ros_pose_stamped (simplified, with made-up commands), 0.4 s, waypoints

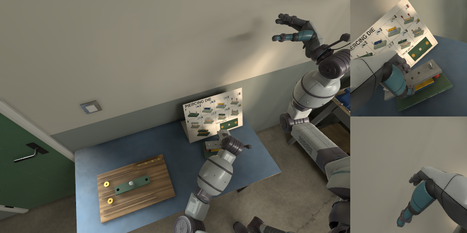R 623 -470 740, 93 36 0, 36 -93 5, 119, tips 21 -14 152, 30 130 154, 6 130 155. L 569 -215 104, 0 1 -100, -77 63 1, 44, tips 22 -26 153, 33 -90 155, 10 -90 155. Base. Camera 418 318 1156, 41 -37 -83, -71 -71 -3
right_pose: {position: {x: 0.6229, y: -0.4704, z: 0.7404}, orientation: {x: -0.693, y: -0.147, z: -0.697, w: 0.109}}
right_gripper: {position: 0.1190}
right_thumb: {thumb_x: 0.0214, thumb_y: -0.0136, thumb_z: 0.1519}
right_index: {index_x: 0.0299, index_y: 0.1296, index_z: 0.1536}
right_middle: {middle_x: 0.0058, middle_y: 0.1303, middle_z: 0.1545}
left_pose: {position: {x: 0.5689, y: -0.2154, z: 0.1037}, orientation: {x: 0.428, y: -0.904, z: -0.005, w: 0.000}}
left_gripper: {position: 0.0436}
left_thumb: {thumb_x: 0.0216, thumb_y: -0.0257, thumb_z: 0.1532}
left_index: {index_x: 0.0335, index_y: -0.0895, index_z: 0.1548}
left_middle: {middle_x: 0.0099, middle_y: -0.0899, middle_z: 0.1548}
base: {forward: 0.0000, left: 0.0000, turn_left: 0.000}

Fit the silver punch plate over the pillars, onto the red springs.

right_pose: {position: {x: 0.6216, y: -0.4700, z: 0.7413}, orientation: {x: -0.693, y: -0.148, z: -0.698, w: 0.108}}
right_thumb: {thumb_x: 0.0212, thumb_y: -0.0135, thumb_z: 0.1519}
right_index: {index_x: 0.0300, index_y: 0.1295, index_z: 0.1536}
right_middle: {middle_x: 0.0057, middle_y: 0.1302, middle_z: 0.1545}
left_pose: {position: {x: 0.5681, y: -0.2149, z: 0.0963}, orientation: {x: 0.430, y: -0.903, z: -0.005, w: 0.001}}
left_gripper: {position: 0.0291}
left_thumb: {thumb_x: 0.0259, thumb_y: -0.0617, thumb_z: 0.1422}
left_index: {index_x: 0.0322, index_y: -0.0712, index_z: 0.1506}
left_middle: {middle_x: 0.0079, middle_y: -0.0715, middle_z: 0.1484}
base: {forward: 0.0000, left: 0.0002, turn_left: 0.000}
